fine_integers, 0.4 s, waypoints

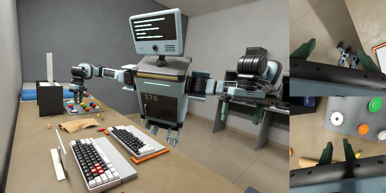R 322 -507 98, 1 0 -100, -100 1 -1, 28. L 401 431 209, 1 0 -100, 34 -94 0, 110. Base. Camera 1053 303 375, -90 -39 -20, -41 91 9
32238,-50678,9806,-22073,22261,-102,2794,40077,43148,20862,30951,5374,129,11000,0,0,0

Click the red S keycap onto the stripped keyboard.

26429,-56988,9134,-15889,27105,-43,2794,40080,43153,20859,30956,5377,131,11000,-5,8,0
